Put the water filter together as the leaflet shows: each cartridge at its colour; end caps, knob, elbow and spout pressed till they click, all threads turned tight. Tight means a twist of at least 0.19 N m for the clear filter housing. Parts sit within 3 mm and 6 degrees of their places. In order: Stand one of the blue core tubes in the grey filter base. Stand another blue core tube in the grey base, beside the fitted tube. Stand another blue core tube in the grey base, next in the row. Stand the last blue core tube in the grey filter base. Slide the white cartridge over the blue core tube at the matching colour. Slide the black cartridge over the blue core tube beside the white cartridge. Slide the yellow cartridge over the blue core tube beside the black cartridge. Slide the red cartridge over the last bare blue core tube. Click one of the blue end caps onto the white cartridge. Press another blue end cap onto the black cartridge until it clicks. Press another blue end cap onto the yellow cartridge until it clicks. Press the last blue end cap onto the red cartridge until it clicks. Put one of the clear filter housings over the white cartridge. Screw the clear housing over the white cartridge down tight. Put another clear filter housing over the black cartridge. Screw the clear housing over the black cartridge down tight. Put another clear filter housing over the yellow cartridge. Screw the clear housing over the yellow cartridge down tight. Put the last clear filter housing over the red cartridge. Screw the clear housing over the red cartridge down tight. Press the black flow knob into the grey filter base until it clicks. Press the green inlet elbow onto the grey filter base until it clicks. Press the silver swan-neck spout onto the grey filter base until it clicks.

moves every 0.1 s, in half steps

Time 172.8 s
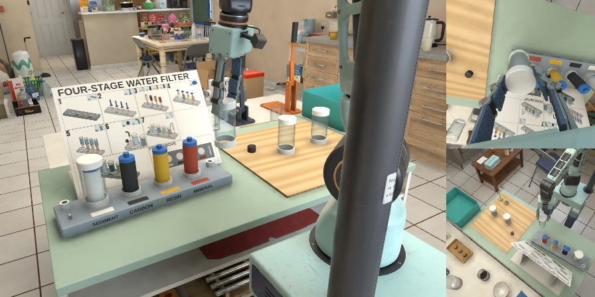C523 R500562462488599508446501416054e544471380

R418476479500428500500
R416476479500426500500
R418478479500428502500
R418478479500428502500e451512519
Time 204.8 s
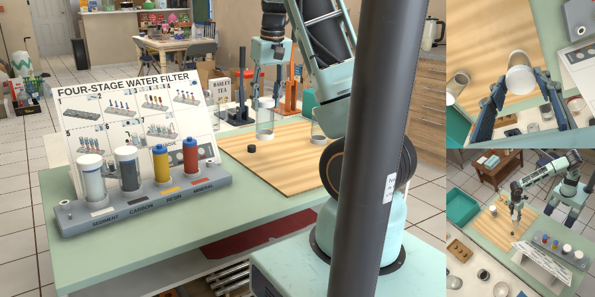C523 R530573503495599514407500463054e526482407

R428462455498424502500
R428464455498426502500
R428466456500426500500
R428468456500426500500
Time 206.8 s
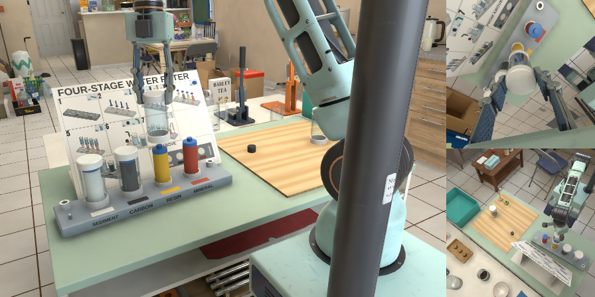C523 R458554458499599486599499485054e516483401

hold
hold
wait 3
R500500502
hold
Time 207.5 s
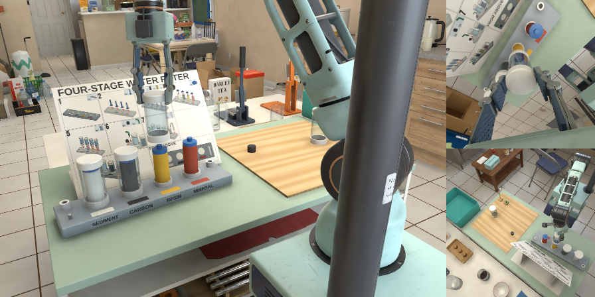C523 R458554458499599486599499485054e516483401

hold
hold
R500510498500498500500
R501522496e495500493
R500528498
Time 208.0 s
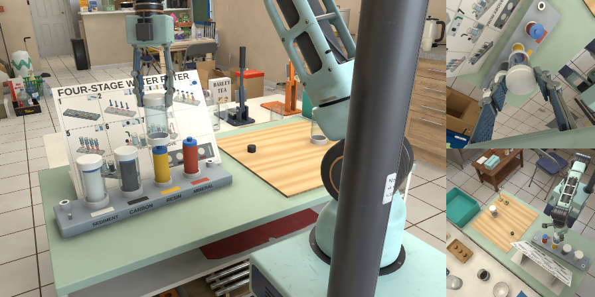C523 R458557458499599486599499486054e516483401

R498530498
R500538500
R500546500
R500552500
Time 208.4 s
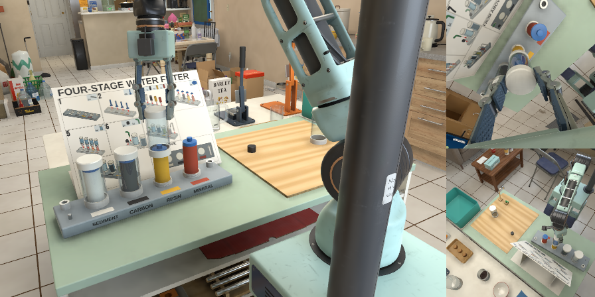C523 R458565458499599486599499486054e515484401

R500556500
R500554500
R500546500
R500538500
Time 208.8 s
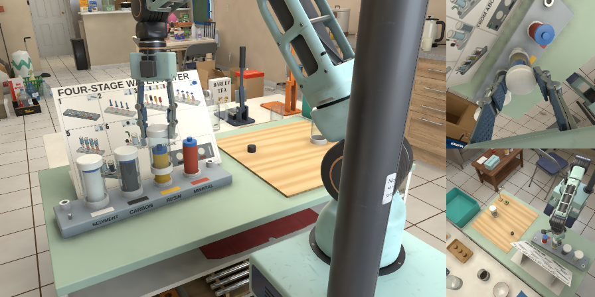C523 R458577458499599486599499486054e513485403

R500530500
R500522500
R500514500
R500510500
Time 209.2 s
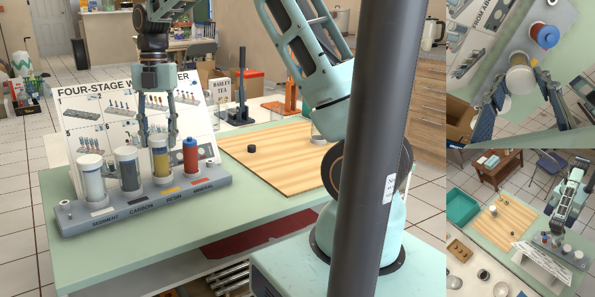C523 R458582458499599486599499486054e513486404

R500508500
hold
hold
R502502498500534500500
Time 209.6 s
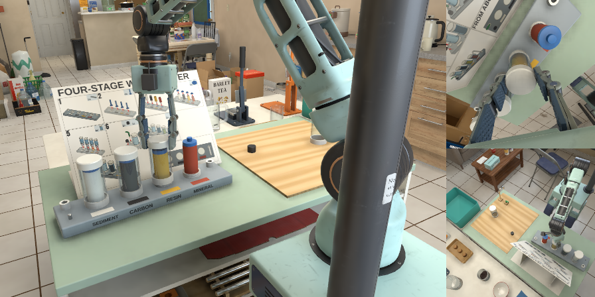C523 R458583458499599486599499486054e512486404

R502502498500570500500e501490482
R502502500500594500500
R502502500500606500500
R502502500498612500500
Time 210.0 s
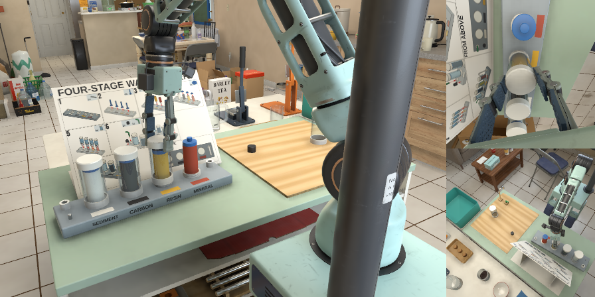C523 R458583458491599490570499429054e514483399

R502502500498616500500
R502502498500614500500e502488460
R502502498500614500500
R502502500498616500500
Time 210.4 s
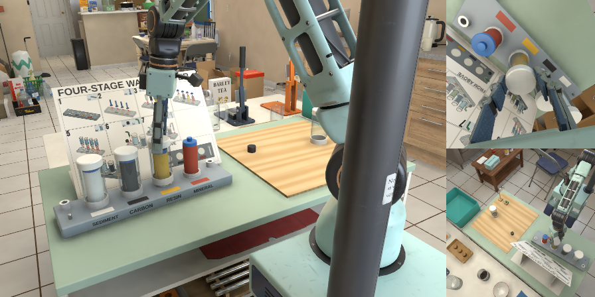C523 R458583458486599499501499400054e515480391

R502502500498616500500
R502502498498614500500e479502464
R502502498498616500500
R502502498498614500500
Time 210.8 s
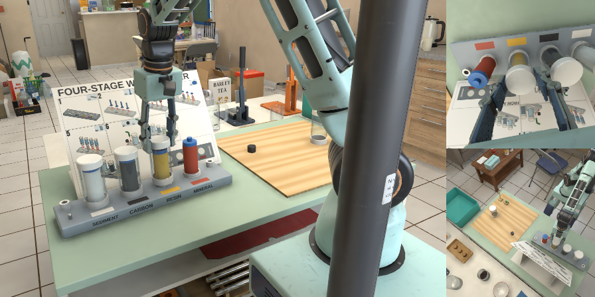C523 R458583457490599511424499435054e511480383

R502502498498614502500e454520471
R502502498498614502500
R502502498498614502500
R502504498500614502500
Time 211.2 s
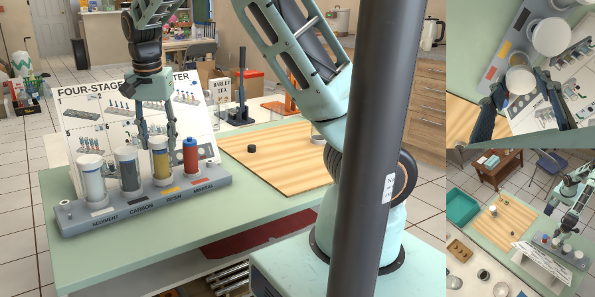C523 R458583457503599514404499528054e500486377

R502504498500614500500
R502504498500616500500e440548493
R502504498500614500500
R502504498500614500500
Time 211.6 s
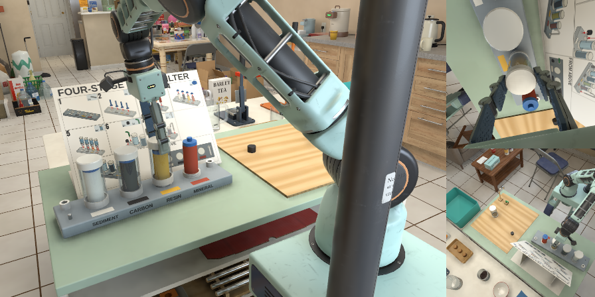C523 R458583457511599508450499587054e488496376

R502504498500612498500
R502504498500598498500
R502504498500582498514e474532510
R502504498500548498500
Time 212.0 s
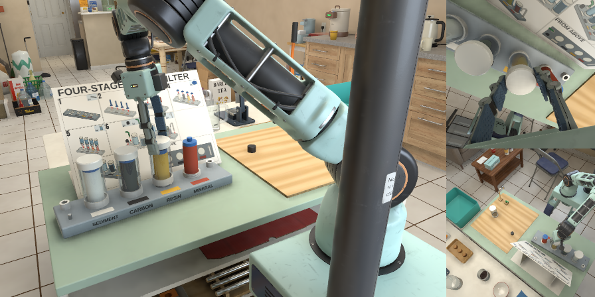C523 R458583458513599498526499596054e481503379

hold
R500500498500502500500
R498500500500494500500
R500500500500466502500
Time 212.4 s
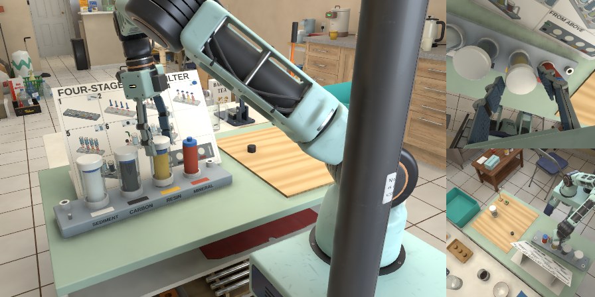C523 R458584457513599496538499593068e481504379

R500500500500436502500
R500498498499410504500
R500500498499396504500e534462487
R502500500499392504500
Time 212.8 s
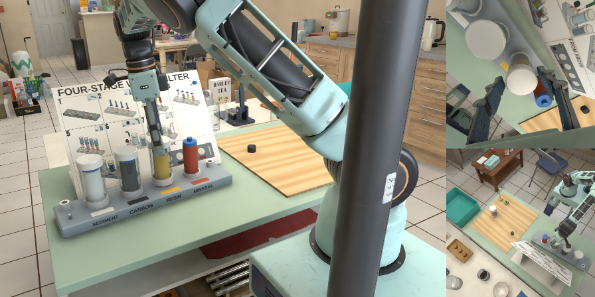C523 R458584457511599503475499597068e487497377

R500498500499390504500
R502498502497390504500
R502498500496390501500
R500500500496390501500e541472521
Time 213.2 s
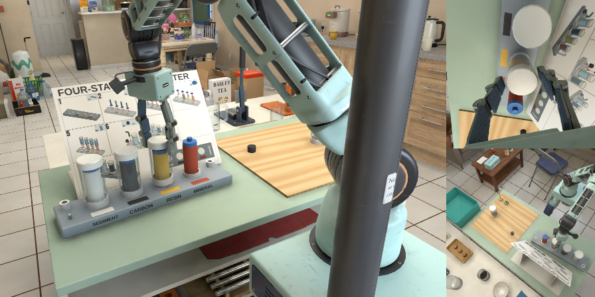C523 R459584457504600507411500546068e498488379

R500498500496388501500
R500500500496390499500
R500500502496388499500
R500500502496388499500e520494527
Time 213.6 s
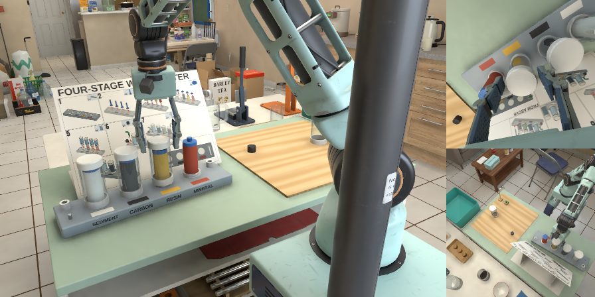C523 R459584457499600505403500474068e505484385

R500498502496388497500
R498500500497388495500
R500500500499388496500
R500498500500390498500
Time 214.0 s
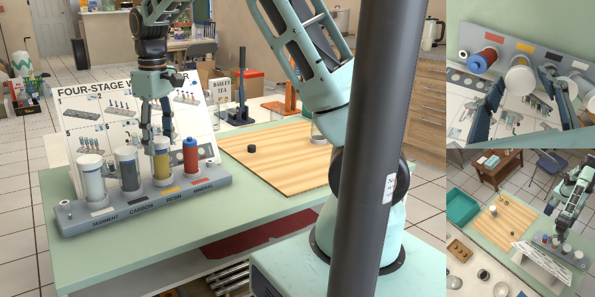C523 R458584457499600500466500406068e508484391

R500498500500390498500e510498514
R500500500500388498500
R500502500500392498500
R500500500500388500500
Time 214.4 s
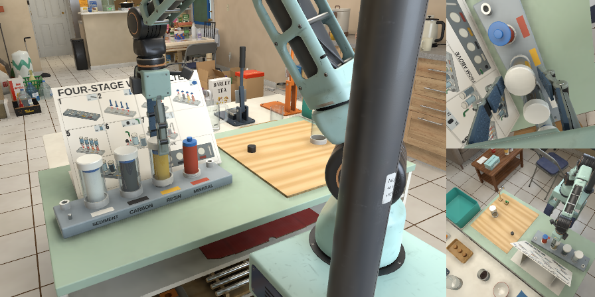C523 R458584457500600500548500413068e511483394

R500500500500390500500
R500500500500390500500
R500500500500392500500e511498508
R500500500500404500500
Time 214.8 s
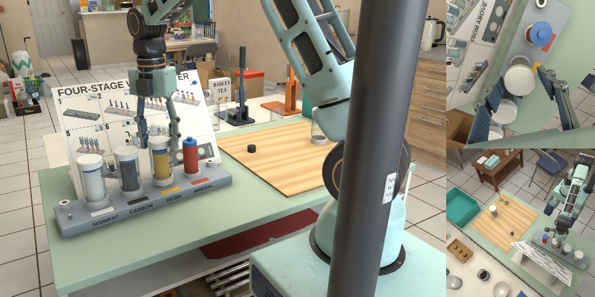C523 R458584458501600500597499477068e514483397

R498500498500422500479
R502500502500456502500
R502500500500486502500
R500500500
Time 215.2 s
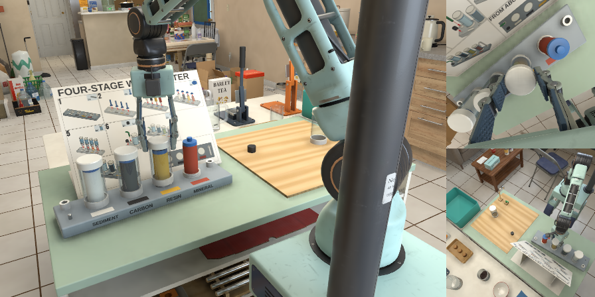C523 R458584457500600500599500515055e515482399

hold
hold
R502500500500506500500
R502500500500534500490
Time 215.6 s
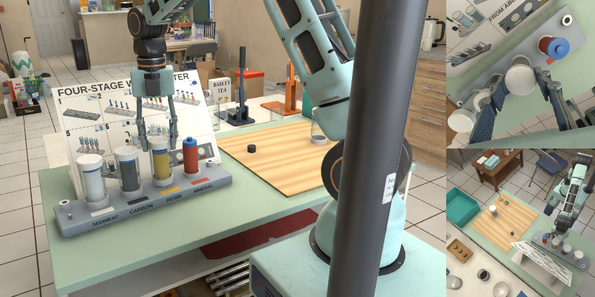C523 R458584457500600500599500513055e515482399

R502500500500566500500
R502500500500592500500
R502500500500608500500
R502500500498614500500e480504483
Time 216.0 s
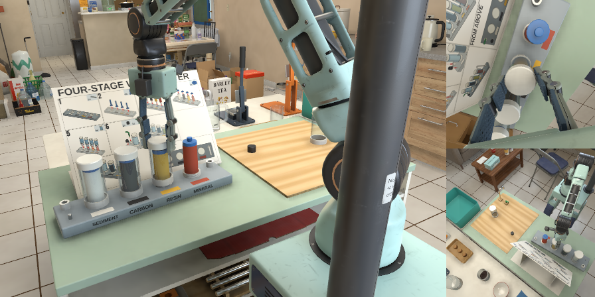C523 R458584457500600500587500451055e514482397

R502500500498614500500
R502500498500612498500
R502500498498612498500
R502500498498614500500
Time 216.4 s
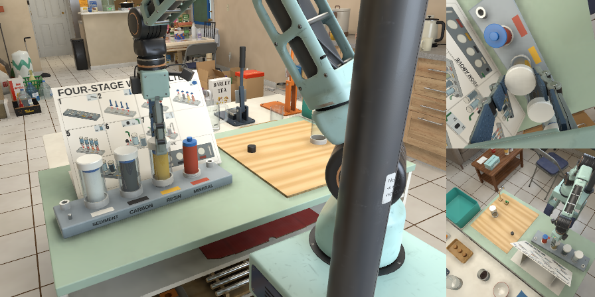C523 R458584458499600500518500402055e510483393

R502500498498612500500e478506483
R502500498498614500500
R502500498498614500500
R502500498498612500500
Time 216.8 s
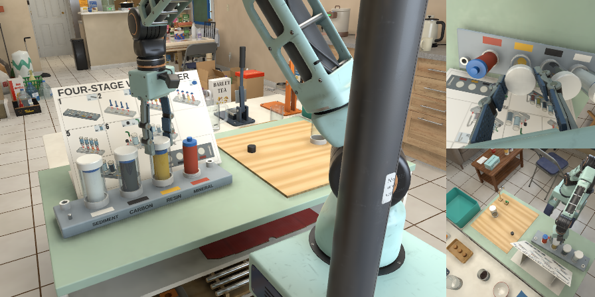C523 R458584458500600501437501422055e506484389

R502500498496612499500e474512484
R502500498498614502500
R502500498498612502500
R502500498498614502500
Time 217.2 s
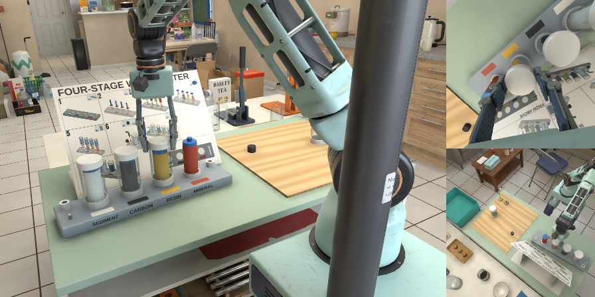C523 R458584458500600501400500498055e501487385

R502500498498612502500e473516480
R502500498500612502500
R502502498500614500500
R502502498500614500500
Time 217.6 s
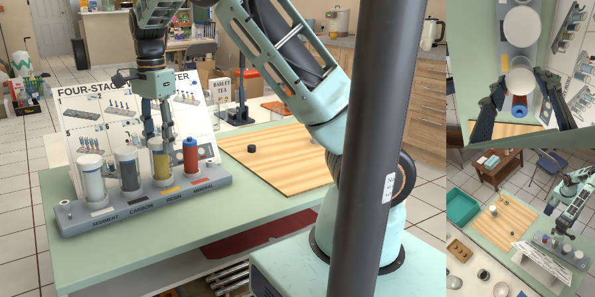C523 R458584458500600500433500574054e495490381

R502502498500614500500
R502502498500598500500e471524479
R502500498500582500500
R500500498500546498500
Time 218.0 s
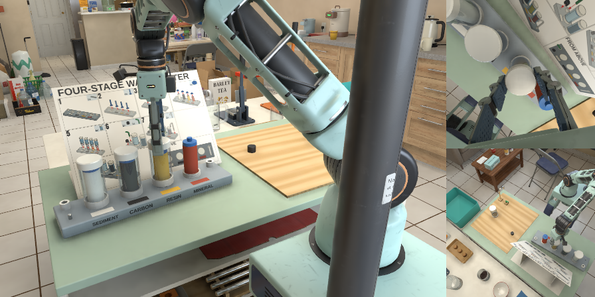C523 R458584458499600500495500600054e489495377

R500500498500516498500
hold
hold
R502500498500498500513
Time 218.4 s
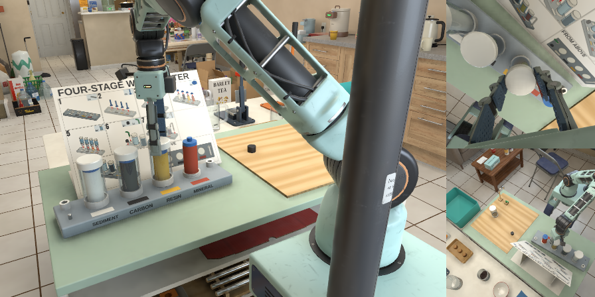C523 R458584458500600500509500600054e488496377

hold
R500500500
hold
R500500500500496500500
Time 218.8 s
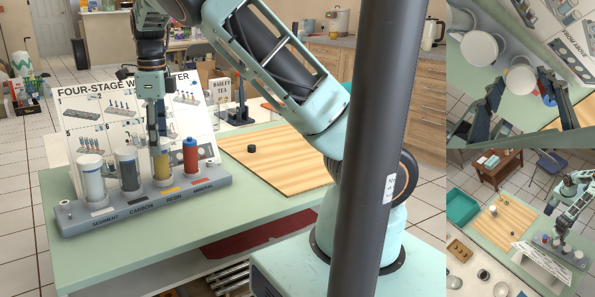C523 R458584457500600500508500600068e489495377

R500500500500468500500
R500500500500434500500
R500500502500406500500
R500500500500392500500
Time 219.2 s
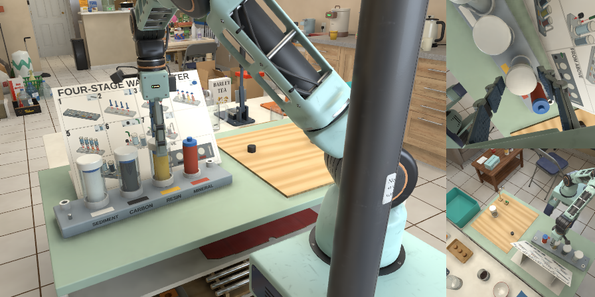C523 R458584457500600500463500593068e492492380

R500500500502390500500e526480514
R500500500502390500500
R500498500500386500500
R500498500500384500500
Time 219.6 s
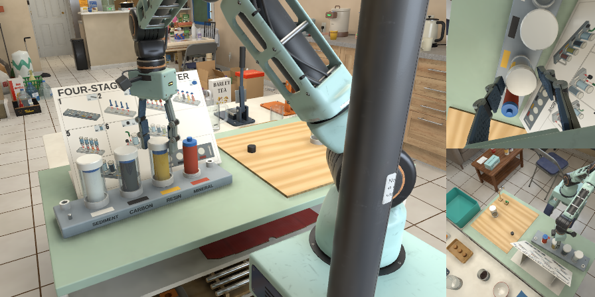C523 R458584457500600500406500533068e499488384

R500500500500388500500e522488517
R500500500500388500500
R500500500500386500500
R500500500500390500500
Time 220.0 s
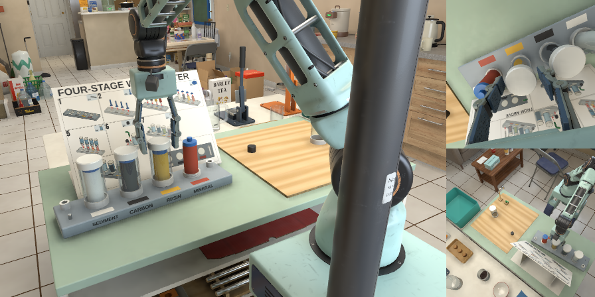C523 R458584457500600500413500450068e504485388

R500500500500386500500
R500500500500386500500e516494513
R500498500500386500500
R500500498500386500500
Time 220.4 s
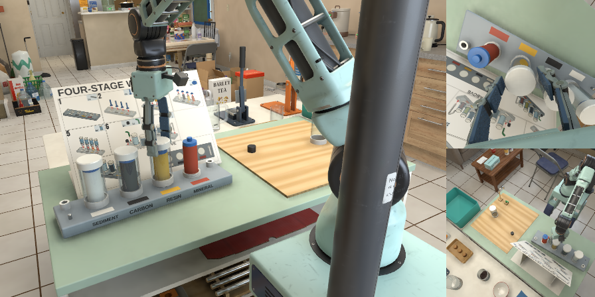C523 R458584457500600500483500401068e508484392

R500500500502388500500
R500500500502386500500
R500500500500386500500e512498512
R500500502500388500500
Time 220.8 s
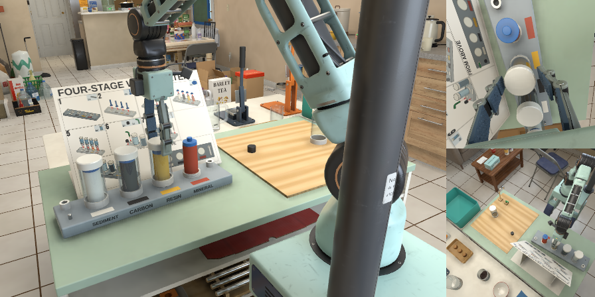C523 R458584457500600500563500422068e512483395

R500500500500384500500
R502500500500390500500
R500500500500402500500
R498500500500422500479
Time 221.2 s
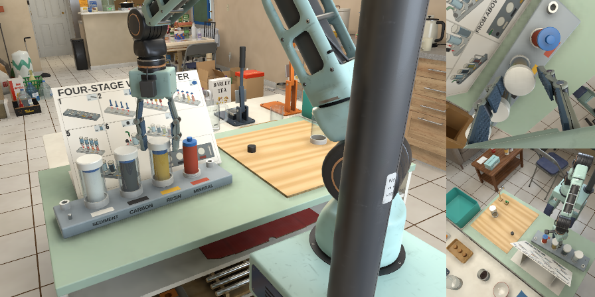C523 R459584457500600500599500486068e515482398

R500500500500454500500
R500500500
hold
hold
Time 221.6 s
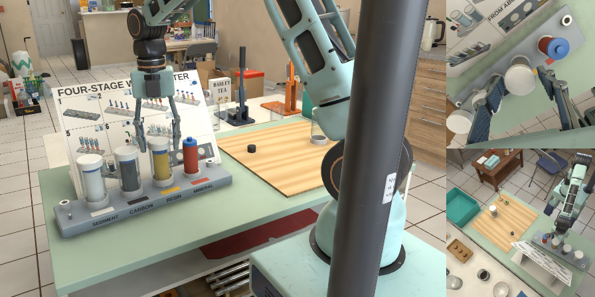C523 R458584457500600500599500515065e516482399

hold
R502500500500500500500
hold
R502500500500506500500
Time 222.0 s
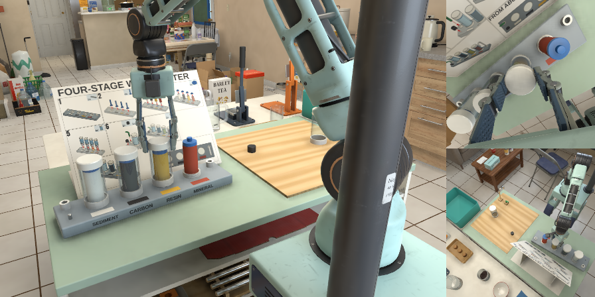C523 R458584457500600500599500515054e516482399

R502500500500534500490
R502500500500566500500e488500486
R502500500500592500500
R502500500500606500500
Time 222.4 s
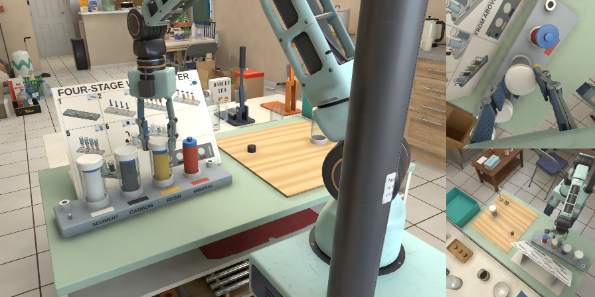C523 R458584457500600500596500471054e514483397

R502500500500612500500
R502500500500614500500
R502500500500616500500e482504483
R502500500500612500500
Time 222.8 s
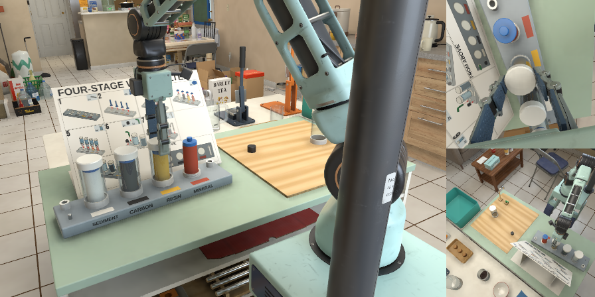C523 R458584457500600500549500413054e511483394

R502500500498614500500
R502500498498614500500
R502500498498614500500e479506481
R502500498498614500500
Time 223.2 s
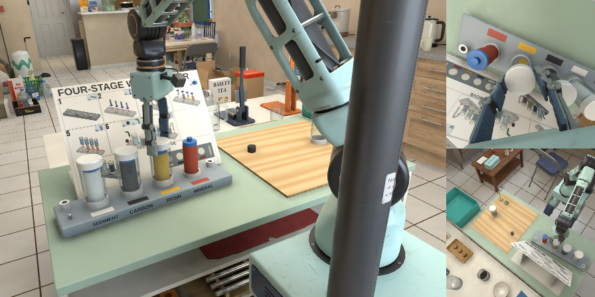C523 R458585458500600501455500411054e507484390

R502500498498612500500
R502500498498614500500
R502500498498612502500e477512480
R502500498498614502500
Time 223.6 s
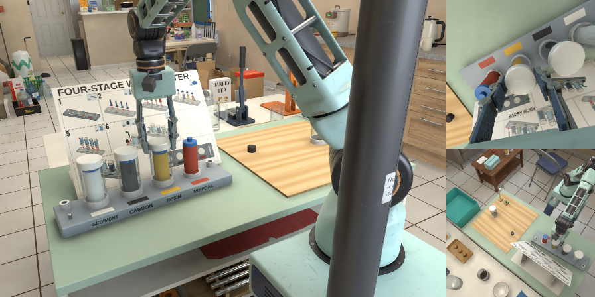C523 R458585458500600500403500476054e502486386

R502500498500614502500
R502500498500612500500
R502502498500614500500e471516477
R500502498500614500500
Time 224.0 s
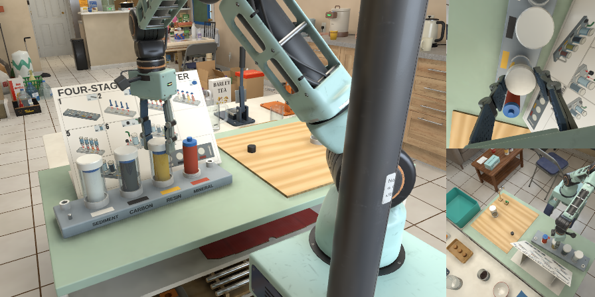C523 R458585458500600500413500549054e496489382

R500502498500614500500
R500502498500612500500
R500502498500598500500e471524479
R500502498500580500500
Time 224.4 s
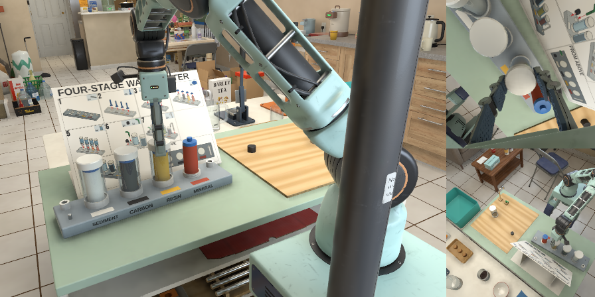C523 R458585458500600500487500599054e490494378

R500500498500548500500
hold
hold
R500500500500500500514
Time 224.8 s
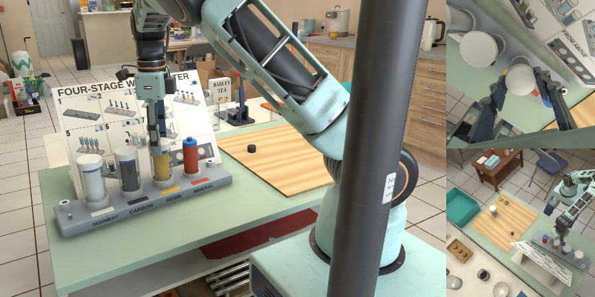C523 R458585458500600500508500600054e489495377

hold
R500500500
hold
R500500500500494500500
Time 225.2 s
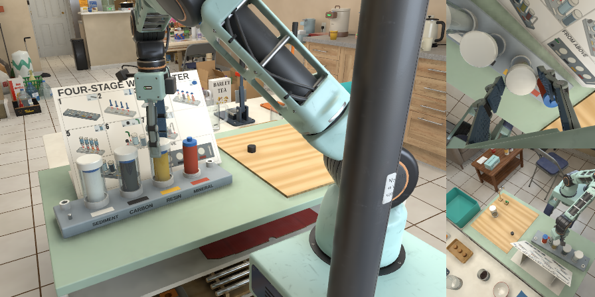C523 R458585457500600500509500600068e488495377

R500500500500466500500
R500500500500434500500
R500500500500408500500
R500500500500392500500e526480516
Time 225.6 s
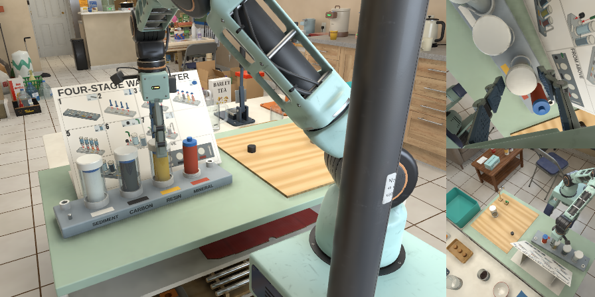C523 R458585457500600500463500593068e492492380

R500498500500390500500
R500500500500388500500
R500500502502386500500
R500500500502384500500
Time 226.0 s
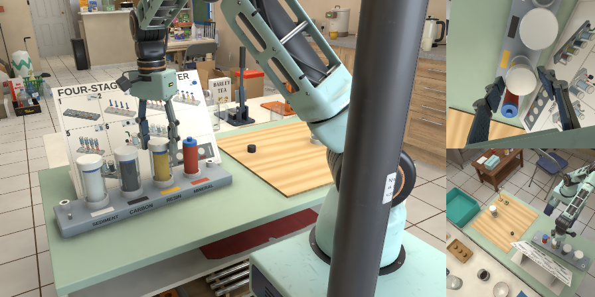C523 R458585458500600500410500543068e498488384

R500498500500388500500e522488516
R500498500500388500500
R500500500500386500500
R502500500500388500500
